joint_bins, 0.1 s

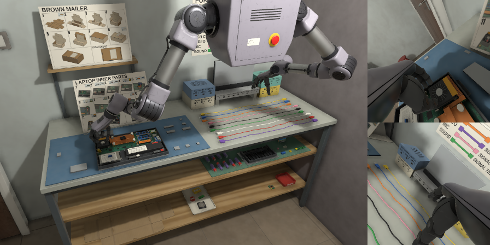R joints -37 43 125 26 -44 13, 320 -370 173, 0 0 -100, 97 25 0, 96, tips 15 -12 123, 26 105 124, 5 106 125, -16 106 122, -40 102 103. L joints -15 32 84 -5 -71 99, 297 593 69, 0 -2 -100, -1 -100 2, 35, tips 15 -22 124, 23 -72 126, 5 -72 125, -11 -40 66, -27 -38 59. Torso joints 628. Base. Camera -858 607 814, 80 -32 -52, -37 -93 0

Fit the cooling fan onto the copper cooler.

128 128 128 128 128 128 255 128 128 128 128 128 128 128 128 128 128 128 128 128 128 128 124 127 142 127 118 129 135 128 131 128 128 125 128 128 125 128 128 128 128 128 128 128 128 128 128 128
